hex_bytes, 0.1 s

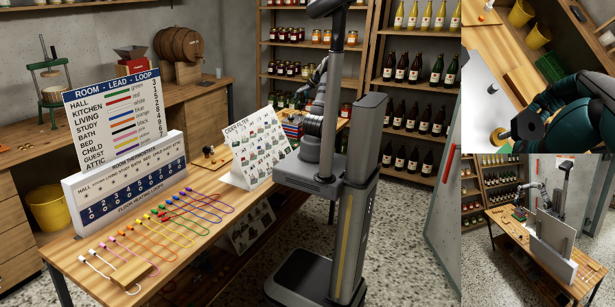R 376 614 1873, 0 100 -1, -93 0 37, 29, tips 12 18 104, 20 60 105, 5 60 106. Base. Camera 823, -2 44 90, 100 4 0

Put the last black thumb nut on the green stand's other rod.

803806813800800800D1C800800800800800800800800800800800800
